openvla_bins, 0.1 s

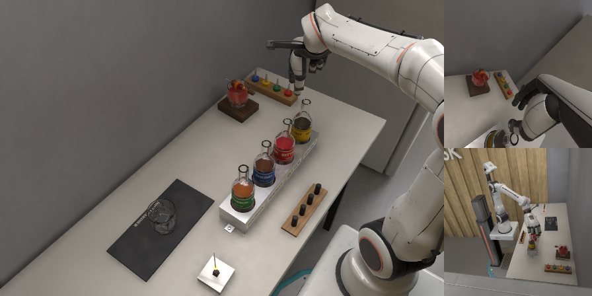R 224 -193 1075, 4 67 74, 10 -74 66, 34, tips 21 39 176, 34 94 178, 9 95 178, -14 58 92, -31 56 83. Base. Camera 916, -3 -67 -74

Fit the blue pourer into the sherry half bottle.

122 120 144 128 128 128 64 128 128 128 128 128 128 128 128 128 128 128 129 128 128 128 128 128 128
